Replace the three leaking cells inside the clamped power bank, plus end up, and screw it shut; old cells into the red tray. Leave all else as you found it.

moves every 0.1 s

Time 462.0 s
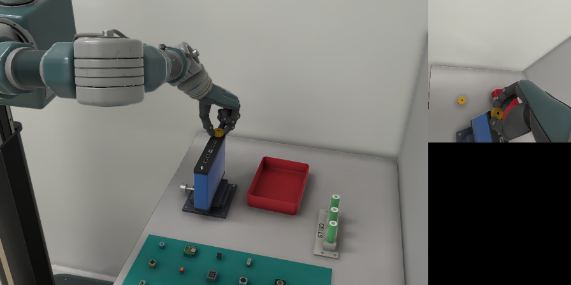C532 R504655505500600499584500554016t516532623i524562624m506563625r491541557l478541552e465577417

Rt500520493r499501499l500501499
Rt500515495i499495498m500494497
R501499501t500505499i500498500m500498500r500501500l500499500
R502498501t500499500i500501500m500501500r501499501l500499501
R503498503t500499500i500501500m500501500
R506499504500502500500t500499500i500502500m500502500
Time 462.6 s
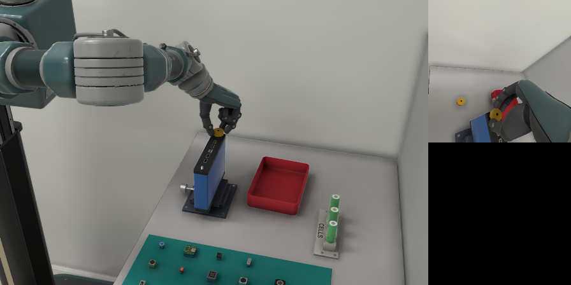C532 R505655505500600500584500554022t517527624i524562624m506564625r491541558l478541552e465577417

R510500501500508500500t500500499i500503500m500503500
R515500498500514500500t499498499i500507500m500506500r500500501l501500501e505500508
R520500499500517500500t498500499i500506501m500506500r499500503l500500503
R521500502500518500500t497504499i500505501r499499504l500500503
R517500506500518500500i500503501r500498503l500500503
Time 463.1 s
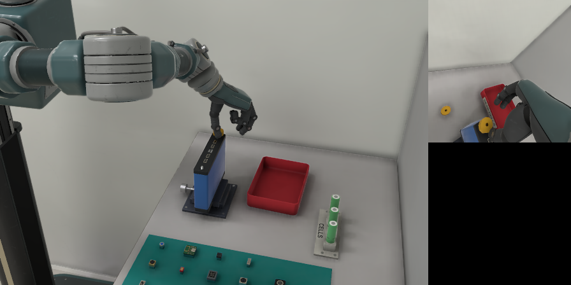C532 R513655504500600500595500531042t510514624i524570625m506571625r490540561l478541555e467577421

R510500509500518500500t504512499r500500505
R500500510500518500500t506509499l501498504
R490500508500518500500t506505500e508499517
R483500504500518500500t505501501r500500502e506497515
R481501501500517500500t503497501r500500501
